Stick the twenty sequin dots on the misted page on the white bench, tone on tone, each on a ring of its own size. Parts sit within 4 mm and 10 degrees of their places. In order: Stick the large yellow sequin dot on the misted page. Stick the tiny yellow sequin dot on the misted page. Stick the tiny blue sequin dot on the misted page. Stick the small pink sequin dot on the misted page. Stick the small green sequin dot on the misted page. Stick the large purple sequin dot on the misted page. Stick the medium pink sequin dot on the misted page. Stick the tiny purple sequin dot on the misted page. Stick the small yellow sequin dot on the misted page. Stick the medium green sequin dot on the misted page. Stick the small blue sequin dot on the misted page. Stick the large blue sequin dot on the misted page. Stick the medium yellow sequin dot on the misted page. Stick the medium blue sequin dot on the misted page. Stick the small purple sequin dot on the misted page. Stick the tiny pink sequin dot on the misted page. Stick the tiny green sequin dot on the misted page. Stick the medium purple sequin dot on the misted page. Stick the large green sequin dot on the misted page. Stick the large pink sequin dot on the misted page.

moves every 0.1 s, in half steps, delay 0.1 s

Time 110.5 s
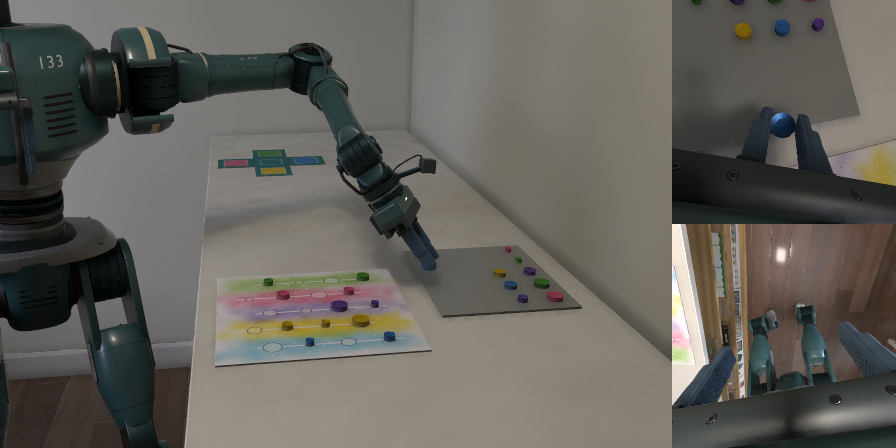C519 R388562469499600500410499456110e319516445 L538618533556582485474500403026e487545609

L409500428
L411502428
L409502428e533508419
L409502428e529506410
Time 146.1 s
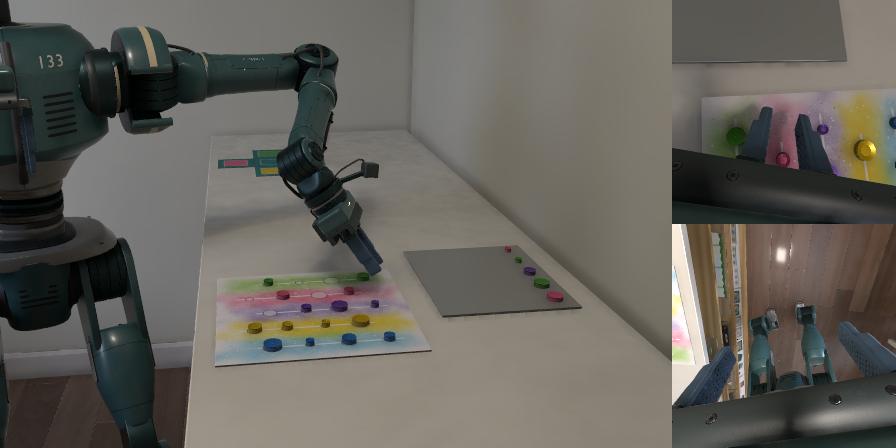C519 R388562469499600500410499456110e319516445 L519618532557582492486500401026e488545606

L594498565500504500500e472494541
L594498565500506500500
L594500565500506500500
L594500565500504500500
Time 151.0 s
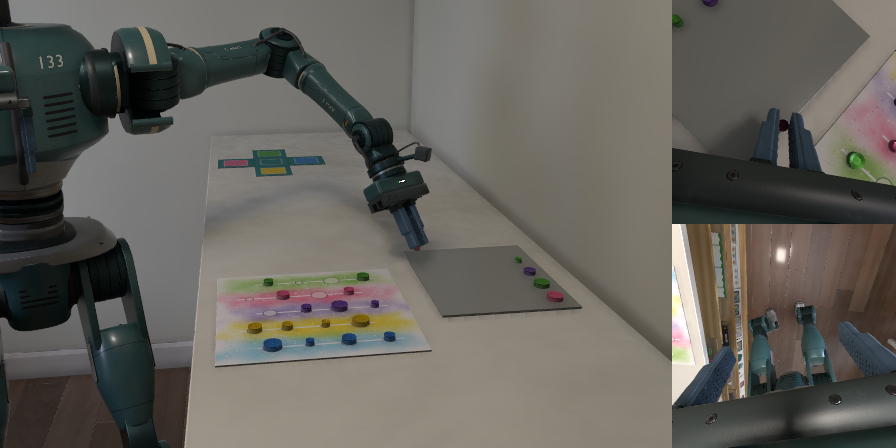C519 R388562469499600500410499456110e319516445 L534617553536582455421500438012e469539628

L400502458500540502500e487496508
L400504458500538502500e489496508
L402502458500538502500e493500505
L402502460500538500500
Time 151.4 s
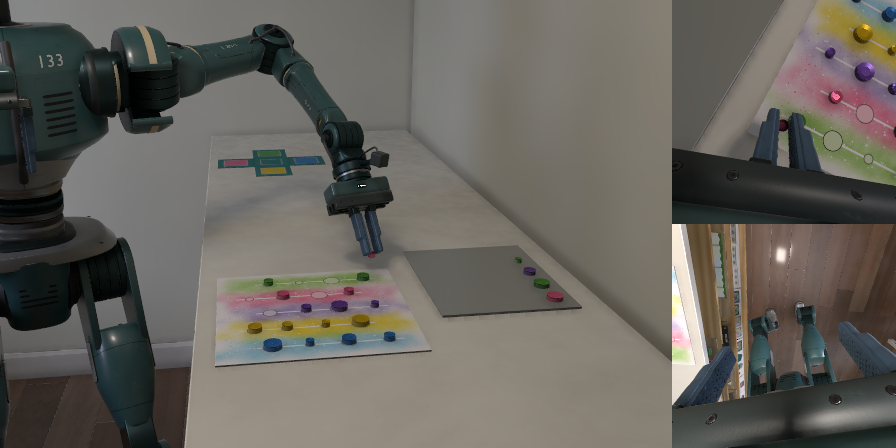C519 R388562469499600500410499456110e319516445 L513617545521582447407500463012e466538631

L400502460500538500500
L400504460500538502500
L400506458500540502500
L400506460500540500500e522508484
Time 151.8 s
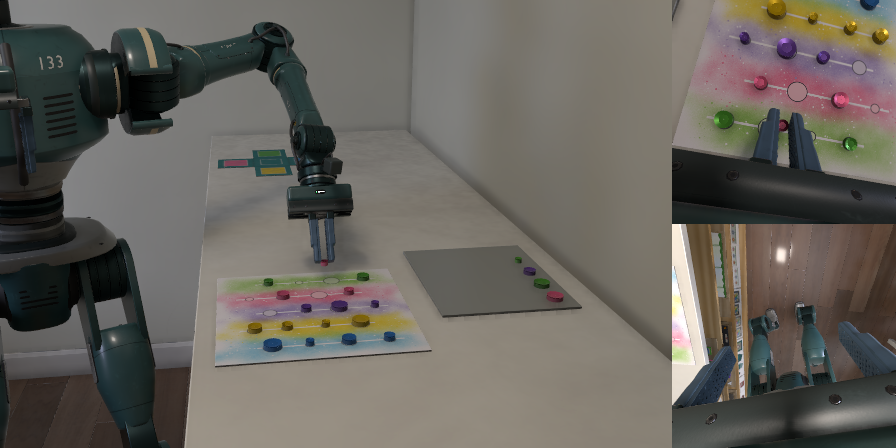C519 R388562469499600500410499456110e319517445 L492618537506582443401500490012e466537630

L404506461500536500500e525514482
L415506464500532502500
L433508473500526502500
L452508482500518500500
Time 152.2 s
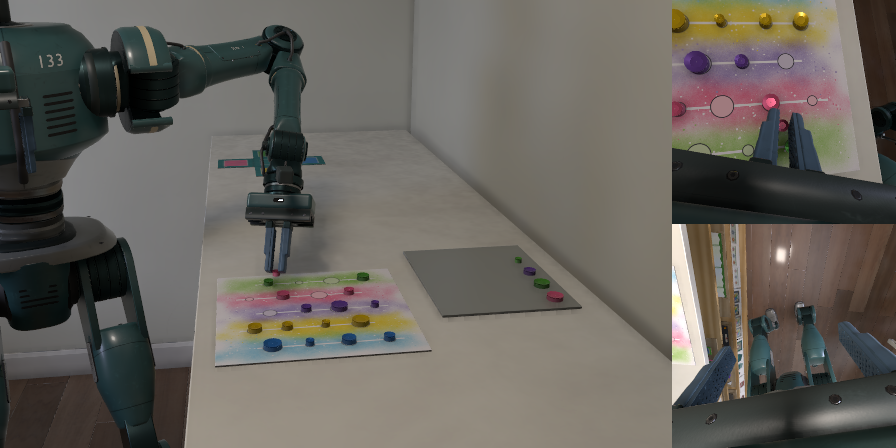C519 R388562469499600500410499455110e319516445 L472619529490582444401500516012e472539626

L472506489498512500500
L487504494
hold
hold
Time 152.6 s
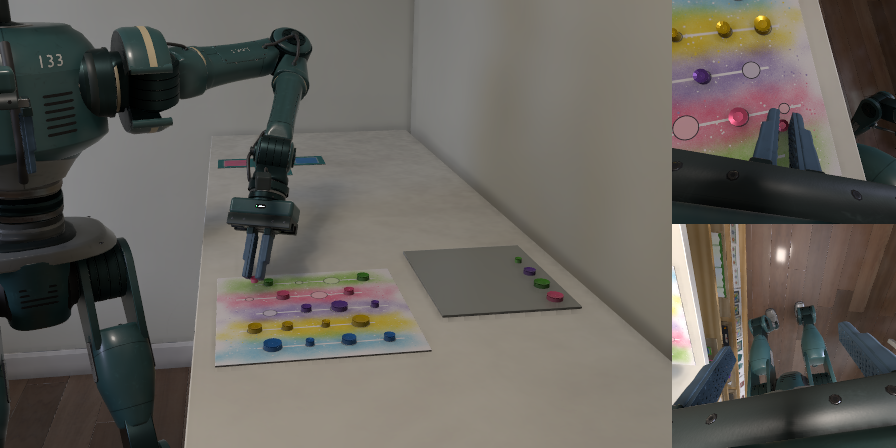C519 R388562469499600500410499456110e319516445 L465620526485582444403499526012e475539623

hold
L495508483
L490518467
L493520471
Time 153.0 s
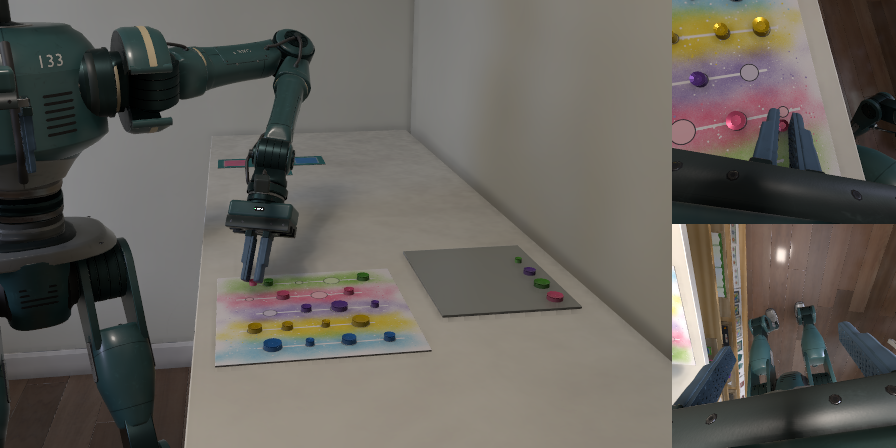C519 R388562469499600500410499456110e319516445 L464622524484582444403499526012e477540622

L497518484
L499514494
L500514498500500500510
L500510500500500500508
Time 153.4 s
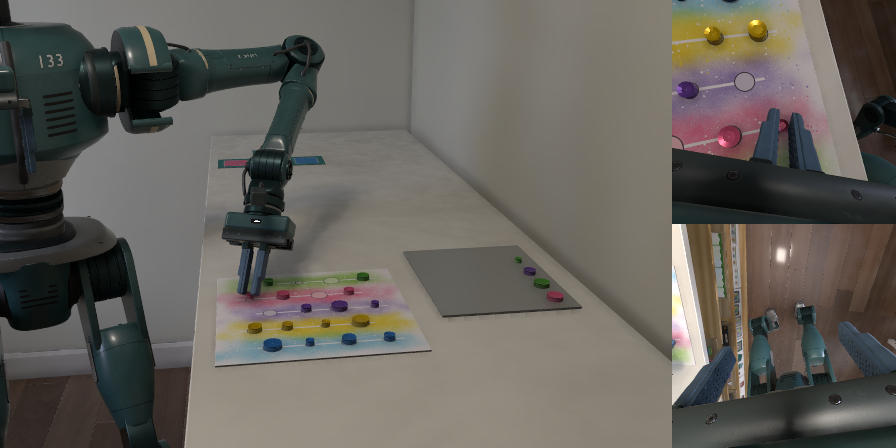C519 R388562469499600500410499456110e319516445 L463625521485582444403499526012e482543616

hold
hold
hold
hold
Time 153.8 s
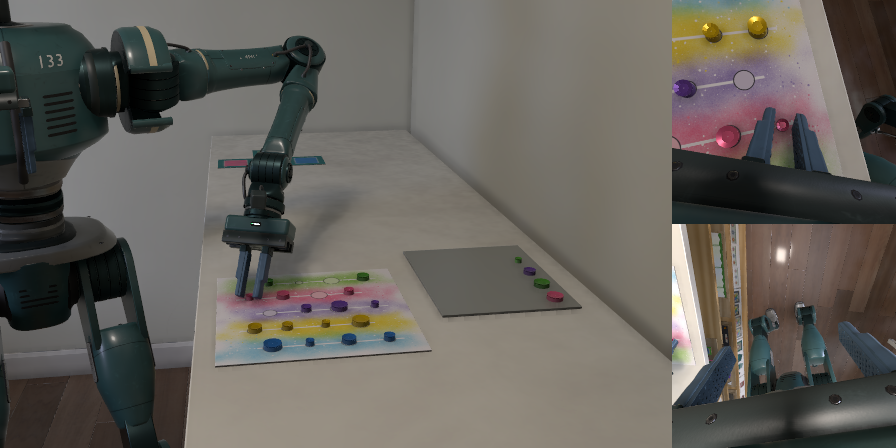C519 R388562469499600500410499456110e319516445 L463626521484582444403499526020e482543615

L500498500
L500488500
L500478500
L500482500
hold
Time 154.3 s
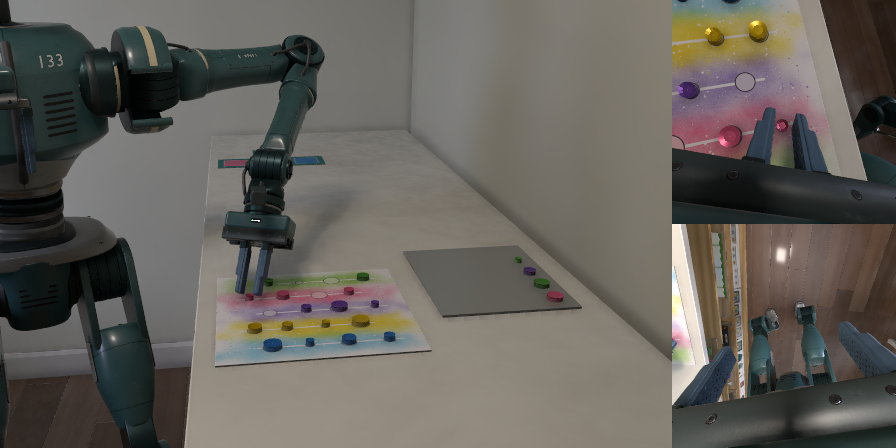C519 R388562469499600500410499456110e319516445 L463624521485582444403499526020e481542616

hold
L500500500500500500480
hold
hold
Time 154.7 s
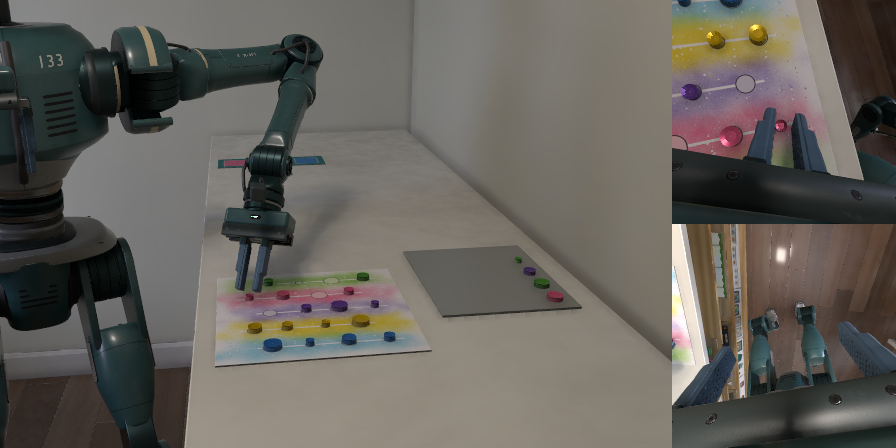C519 R388562469499600500410499456110e319516445 L463623521484582445403499526014e481542617

hold
hold
L500504500
L500508500
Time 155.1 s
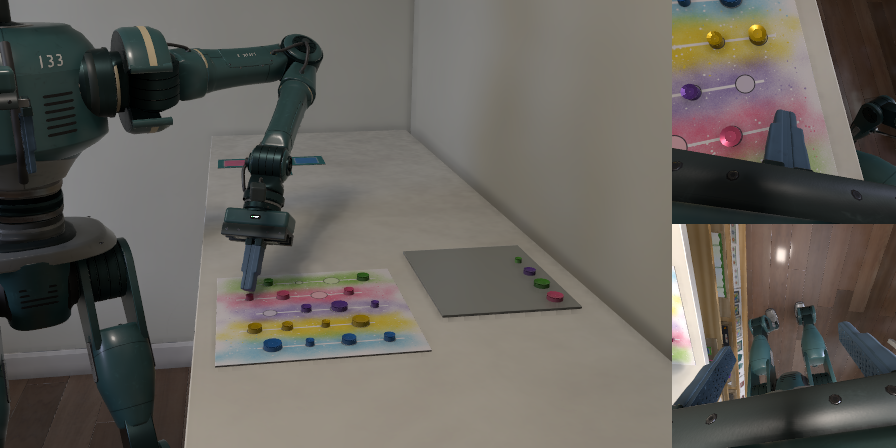C519 R388562469499600500410499456110e319516445 L463623521485582444403499526000e481542617

L500510500
L500510500
L500510500
hold
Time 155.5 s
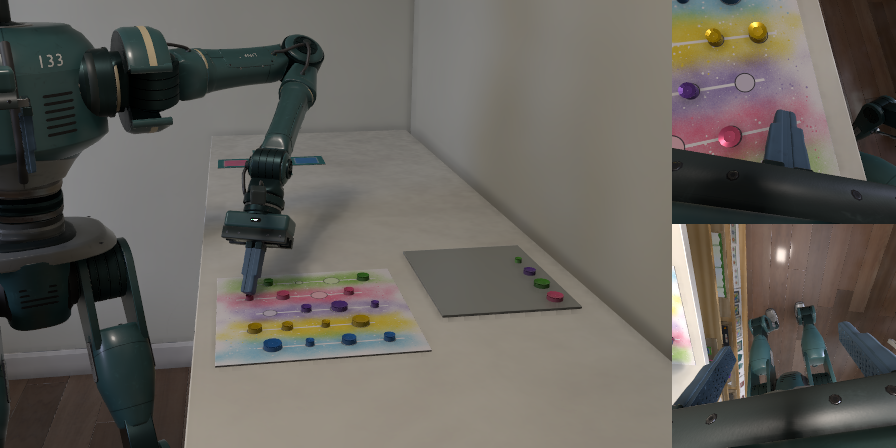C519 R388562469499600500410499455110e319516445 L463624521485581444403500526000e481542616

L500498500
L502486502502498500500
L513472504502494500500
L530468509500488500526
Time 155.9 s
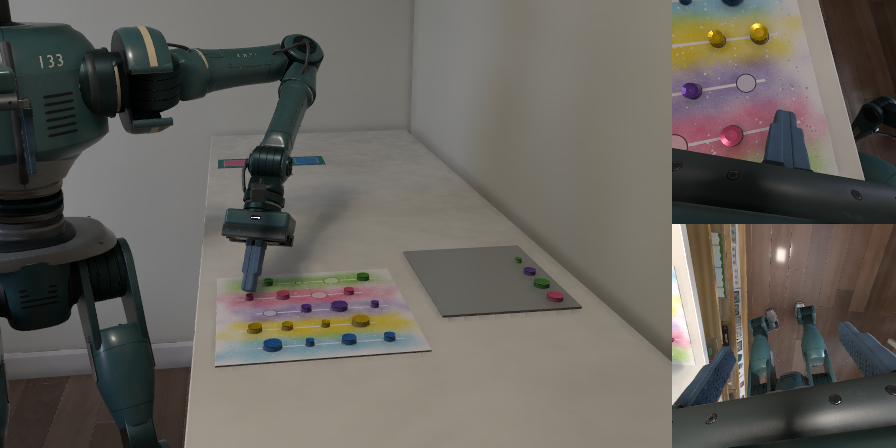C519 R388562469499600500410499456110e319516444 L463623521485582445403499525000e481542617

L554478517500480500500e471494531
L573488524500474500500e469496532
L590492529500468500500e470494529
L599494532500464500500e474494527
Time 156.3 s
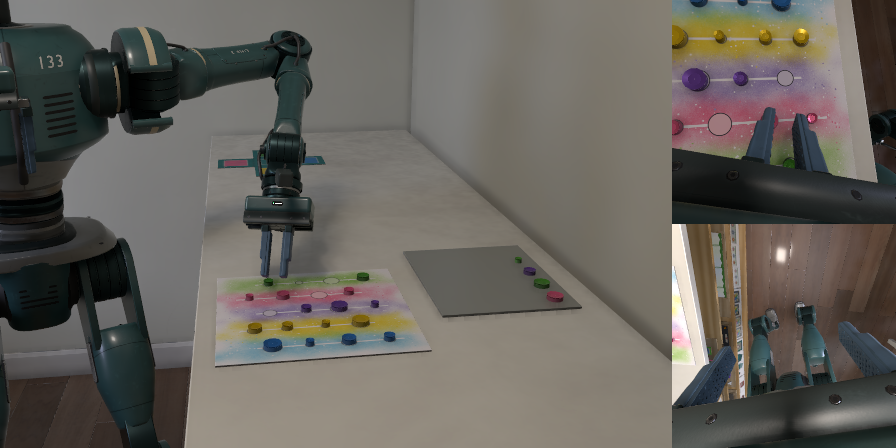C519 R388562469499600500410499456110e319516445 L476618525494582443400499510025e475541623

L603496533500462500500e481498517
L603496535500462500500e484498515
L603496535500462498500e491498508
L601498536500460498500e495504505
